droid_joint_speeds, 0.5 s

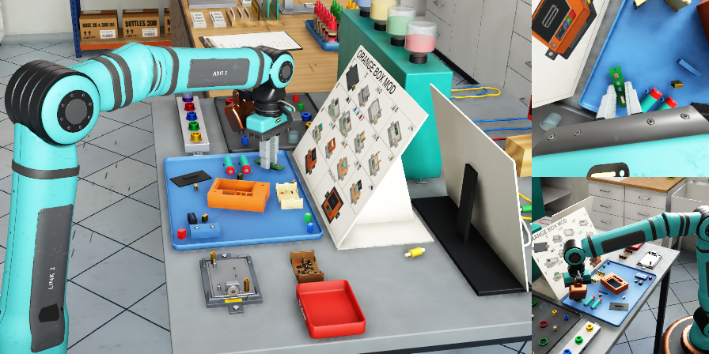R joints -43 8 94 0 77 -93, 559 460 18, 0 0 -100, -70 -72 0, 17. Camera 354 -1066 756, 11 89 -45, 99 -12 1

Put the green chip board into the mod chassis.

[0.01, -0.04, -0.09, 0.00, 0.12, 0.03, 1.00]
